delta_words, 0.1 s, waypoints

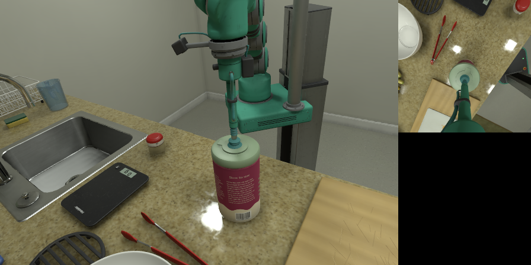R 36 341 470, -1 100 -4, -1 4 100, 0. Camera 533, -7 53 85, 99 13 0

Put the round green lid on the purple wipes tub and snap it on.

R down 20 tipaway 1
